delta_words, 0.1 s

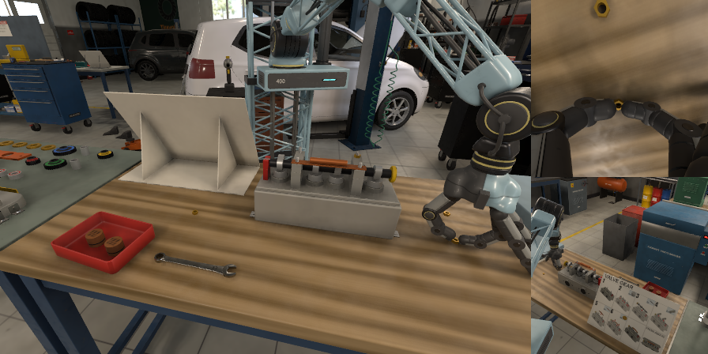R 420 387 435, 1 100 1, 82 0 -57, 6, tips 0 -16 159, 30 124 158, 0 12 161, -30 122 160. Base. Camera 394, 0 47 88, 100 0 0

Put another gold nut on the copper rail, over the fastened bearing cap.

R up 1 close 6t500504498i500494505m500494497r500499501 B500500500
